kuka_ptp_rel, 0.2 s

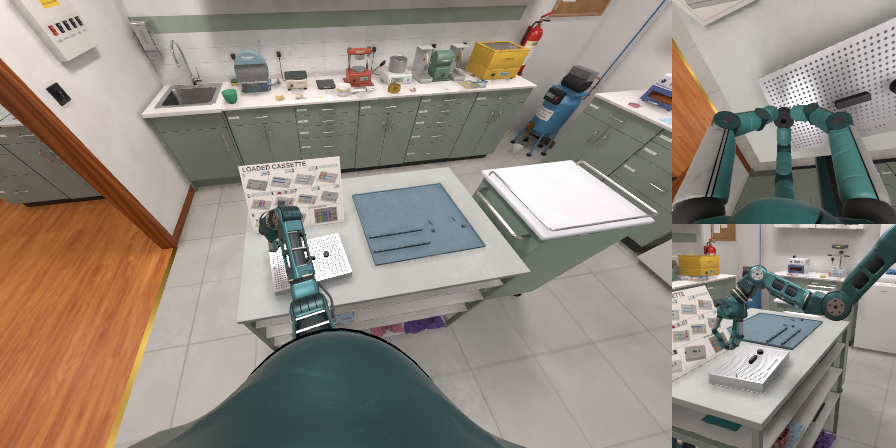R joints -19 29 82 27 -71 146, 568 235 137, 9 12 -99, -58 -80 -15, 18, tips 0 -17 152, 15 9 152, -16 9 152. Torso joints 798. Base. Camera 106 3 828, 63 2 -78, 3 -100 0

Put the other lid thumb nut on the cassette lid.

PTP_REL {A1 -2.00, A2 -4.49, A3 -0.12, A4 2.48, A5 2.53, A6 -4.67}
GRIP(3.2)
SET_middle({middle_x -0.1, middle_y 0.0, middle_z -0.9})
